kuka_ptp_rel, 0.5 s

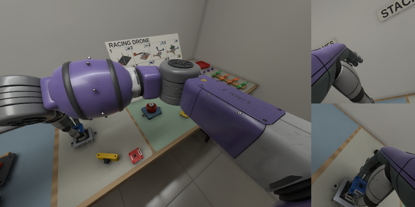R joints 120 -3 -86 95 50 -90 79, 484 180 69, 1 -3 -100, 96 28 0, 36, tips 15 14 124, 24 65 126, 7 65 125, -10 41 59. L joints 124 56 -40 116 41 -112 59, 538 321 371, 46 13 -88, -74 -49 -47, 96, tips 15 12 123, 21 -106 124, 4 -106 125, -13 -107 122. Torso joints 315. Base. Head -18 43. Camera 195 -26 381, 70 -23 -68, -31 -95 0

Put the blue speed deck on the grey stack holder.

R: PTP_REL {A1 -0.72, A2 0.02, A3 -0.58, A4 -0.02, A5 -0.76, A6 0.42, A7 0.25}
R: GRIP(21.4)
